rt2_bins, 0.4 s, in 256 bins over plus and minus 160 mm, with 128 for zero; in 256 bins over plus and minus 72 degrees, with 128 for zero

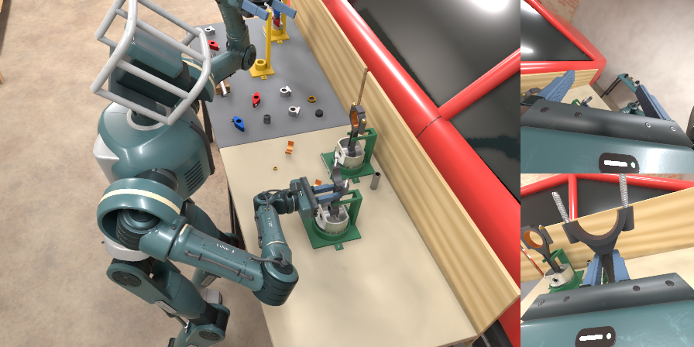R 495 62 181, 94 34 0, 34 -94 0, 20. L 302 294 582, 79 -60 -7, -54 -76 37, 110. Base. Camera 344 -733 1170, -5 65 -76, 100 9 0

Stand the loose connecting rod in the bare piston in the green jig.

0 129 128 112 128 128 128 255 128 128 128 128 128 128 0 128 128 128
